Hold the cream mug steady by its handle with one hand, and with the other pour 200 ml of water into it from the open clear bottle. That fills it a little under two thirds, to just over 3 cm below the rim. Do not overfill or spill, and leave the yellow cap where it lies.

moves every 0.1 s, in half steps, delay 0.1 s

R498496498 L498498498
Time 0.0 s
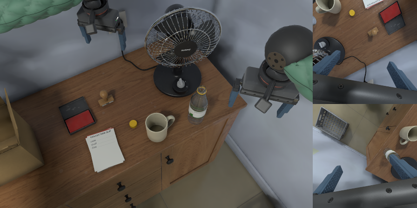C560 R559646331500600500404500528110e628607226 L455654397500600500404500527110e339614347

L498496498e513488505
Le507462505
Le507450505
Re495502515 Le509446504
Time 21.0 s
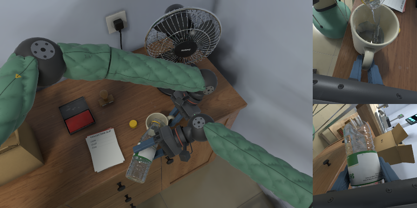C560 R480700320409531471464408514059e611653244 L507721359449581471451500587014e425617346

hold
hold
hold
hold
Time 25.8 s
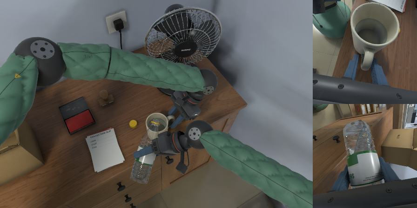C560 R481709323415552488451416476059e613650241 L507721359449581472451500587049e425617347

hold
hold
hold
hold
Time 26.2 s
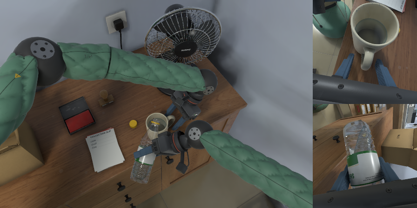C560 R481709323415552488451416476059e613650241 L507721359449581472451499587050e425617347

L498494498
hold
L498490498
L498482498
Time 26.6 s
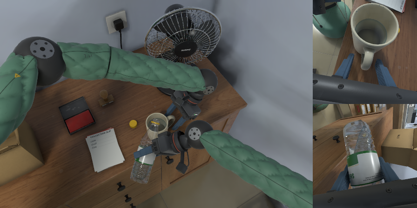C560 R481709323415552488451416476059e613650241 L507721359449581472451499587050e425616347

R498496498502500500500 L500462500
R497496497505500497500 L500440500500500500517e512480499
R498492492513500495500e504492499 L502418502e506464501
R501488487519500494500e508486492 L502404502500500498540e504458501
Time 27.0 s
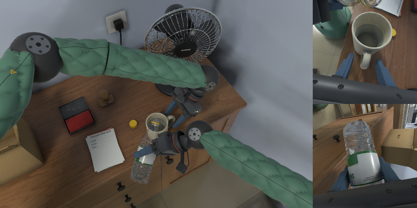C560 R481709323416554490450417473059e614649241 L507712360448581472451499587058e423609348

R509486488524500490500e513486483 L502396500500500500525e502456500
R515484486528500489500e517482476 L500392500500500500520e504454499
R524482486532500489500e522478468 L502392500e503456497
R533478491534500488500e524474462 L500390502e503456497
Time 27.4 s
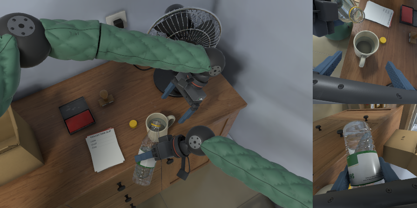C560 R483707320420560501445427458059e618643235 L508690360449581472451500587108e420596349

R542476497534500488500e524474460 L500398500e507458496
R551476507534500488500 L500392500e509456494
R559476515534500488500 L500394498e512446489
R565476524536500488500 L498398498e521430483
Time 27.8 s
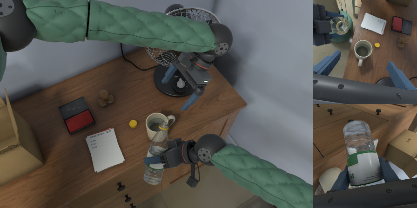C560 R493703321425564517440445442059e624637225 L509669360449581472451500587108e418582348

R570478536536500488500 L498410500e521442483
R574480547534500488500 L500424500e518468488
R577482560534500488500 L498446500e517488492
R578482575534500488500 L496462501
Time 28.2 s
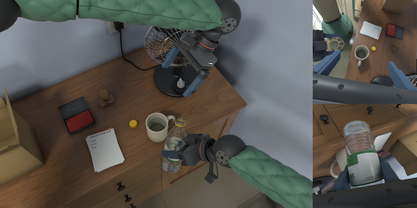C560 R509699329430563534436468430059e627634217 L509651360449581472451500587108e418571345

R574488582532500489500 L496476499
R569494587528502489500
R556502592524502490500e485524534
R544506597521500493500e480526550
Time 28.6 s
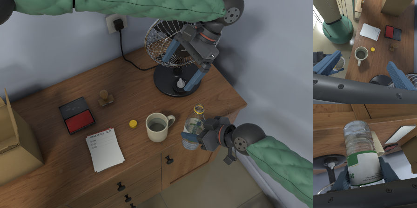C560 R525698347435559548435489425059e626636218 L509648361449581472451500587108e417569345

R529518594515500495500
R515528585
R500532564
R491532541
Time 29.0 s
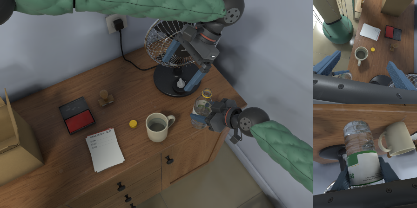C560 R531703367437557553435498424059e621642229 L509648361449581472451500587108e417569345

R490524521
R492518512
R493514506502500500500
R492510502 L498498498
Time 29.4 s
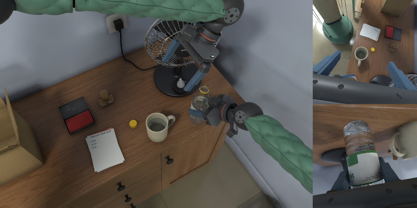C560 R530709371437557553435498424059e619646232 L509648361449581472451500587108e417569345

hold
R496498501
hold
hold
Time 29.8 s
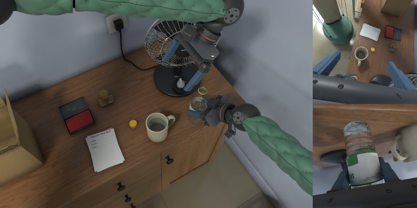C560 R529710372437557553435498424059e618647232 L509648361449581472451500587108e417569345

hold
R497496497
hold
R498498498500500500540
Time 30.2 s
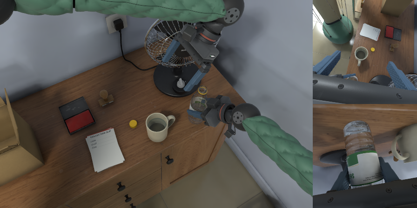C560 R529710372437557553435498424059e618647232 L509648361449581472451500587108e417569345

R498498498500500500540
R498498498500500498540
R498496498500500498525
Re494504512
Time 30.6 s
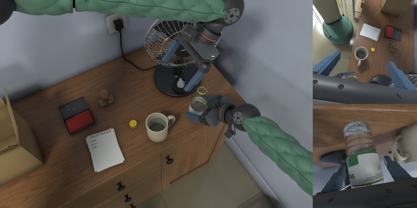C560 R530710372437557553435498424100e618646232 L509648361449581472451500587108e417569345

hold
hold
hold
hold
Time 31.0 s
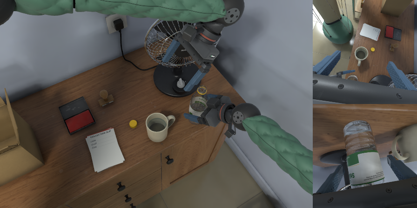C560 R530710372437557553435498424100e618646233 L509648361449581472451500587108e417569345

hold
hold
R503496493
R509492488
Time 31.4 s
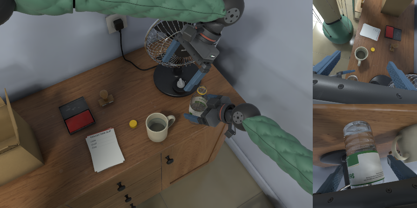C560 R530710372437557553435498424100e619646232 L509648361449581472451500587108e417569345

R521486477
R530480469502500500504
R544472457
R553464451500500500510e520484450
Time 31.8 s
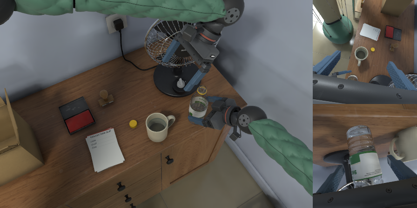C560 R536708367437557554434499425103e622644224 L509648361449581472451500587108e417569345

R554458449e520478450
R551452452
R540454460
R530462469
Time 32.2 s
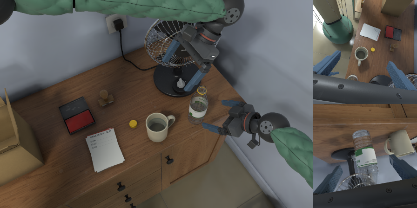C560 R547699357437557554434499425110e627637211 L509648361449581472451500587108e417569345

R520470481
R511482487
R503490493
L496496499
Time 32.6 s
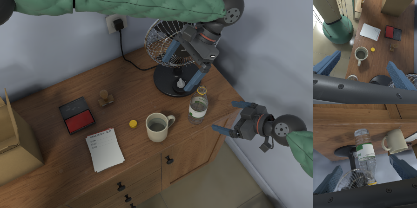C560 R552695353437557553434498425110e629635207 L509648361449581472451500587108e417569345

hold
hold
hold
hold
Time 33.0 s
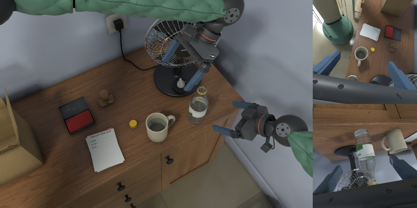C560 R552695353437557553434498425110e629635207 L509648361449581472451500587108e417569345

L498498498
hold
hold
hold
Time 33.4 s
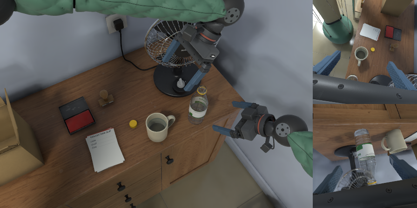C560 R552695353437557553434498424110e629635207 L509648361449581472451500587108e417569345

hold
hold
hold
hold
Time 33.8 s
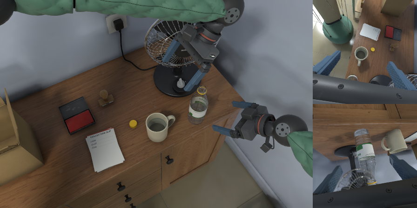C560 R551694353437557553434498424110e629635207 L509648361449581472451500587108e417569345

hold
hold
hold
hold
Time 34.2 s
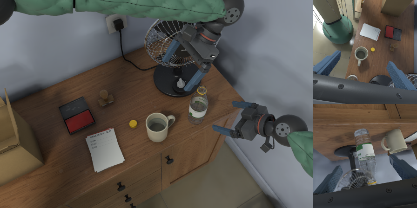C560 R552694353437557553434498424110e629635207 L509648361449581472451500587108e417569345

done
